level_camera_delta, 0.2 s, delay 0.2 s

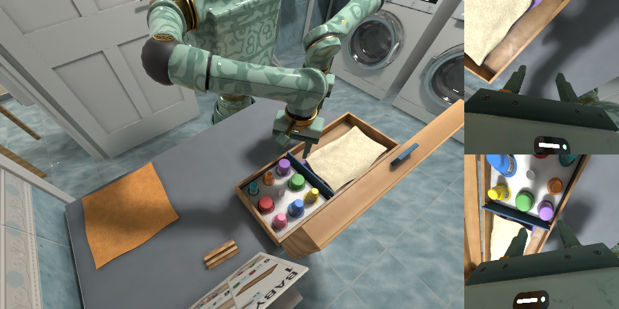R 128 489 357, 1 100 -1, -93 1 37, 60. L 199 493 526, 1 100 0, -94 1 35, 61. Base. Camera 1422, -7 81 58, 100 8 0

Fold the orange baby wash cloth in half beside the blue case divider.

R501500500 L500500500 B502474462
